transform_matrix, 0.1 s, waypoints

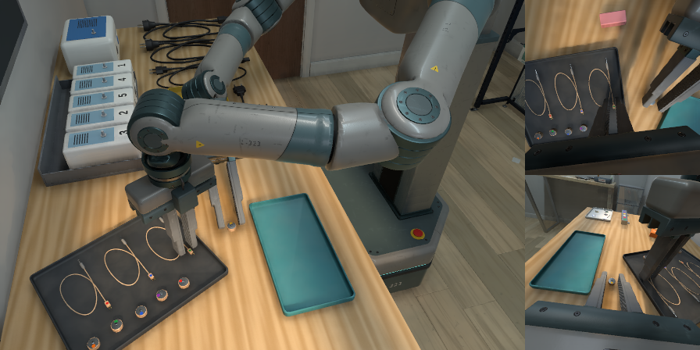R 601 452 19, 0 84 -55, 100 0 0, 26. L 690 484 20, 0 0 -100, -90 -43 0, 14. Camera 673 958 605, -19 -71 -68, -97 26 0
right matrix: -0.001 1.000 -0.002 0.601 0.547 0.002 0.837 0.452 0.837 -0.001 -0.547 0.019; gripper: 0.026
left matrix: 0.434 -0.901 -0.002 0.690 -0.901 -0.434 -0.002 0.484 0.001 0.003 -1.000 0.020; gripper: 0.014

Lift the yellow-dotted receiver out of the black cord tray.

right matrix: -0.003 1.000 -0.011 0.601 0.552 0.011 0.834 0.452 0.834 -0.003 -0.552 0.020
left matrix: 0.443 -0.896 -0.001 0.690 -0.896 -0.443 -0.001 0.484 0.001 0.001 -1.000 0.018
